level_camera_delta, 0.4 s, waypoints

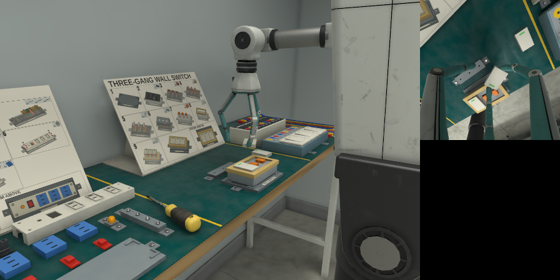R 105 273 977, 0 100 0, 98 0 -21, 69, tips 0 -46 200, 30 19 200, -37 18 200. Base. Camera 359, 0 27 96, 100 -1 0

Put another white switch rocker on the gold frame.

R518498450499608499485t500500500i492498499m506499499 B500500500
